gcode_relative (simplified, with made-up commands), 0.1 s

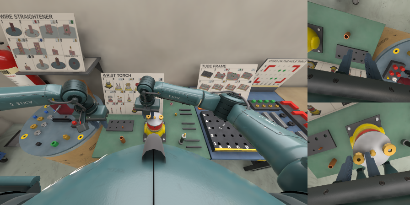R 414 28 183, 0 1 -100, -9 -100 -1, 30. L 341 242 218, 0 0 -100, -1 100 0, 30. Base. Head 0 49. Camera 107 0 644, 66 0 -75, 0 -100 0

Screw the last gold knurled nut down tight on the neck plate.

T1 G91 G1 X0.0 Y0.0 Z0.0 A-0.1 B0.1 C11.8 S29.6
